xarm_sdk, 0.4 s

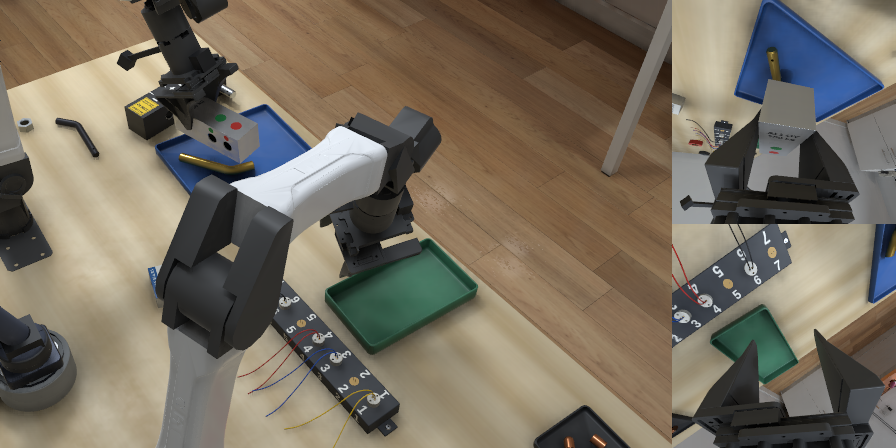R 401 -103 120, 18 32 -93, 19 91 36, 74. L 386 274 101, 20 -38 -90, 93 35 6, 50. Camera -10 -654 881, 42 56 -72, 83 -56 4
right.set_servo_cartesian([401.4, -103.4, 120.3, 159.0, 6.1, 165.9])
right.set_gripper_position(844)
left.set_servo_cartesian([385.8, 274.4, 101.1, 176.1, 25.4, 108.8])
left.set_gripper_position(566)

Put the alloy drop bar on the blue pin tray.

left.set_servo_cartesian([436.1, 278.6, 92.0, 178.3, 27.6, 124.4])
left.set_gripper_position(442)
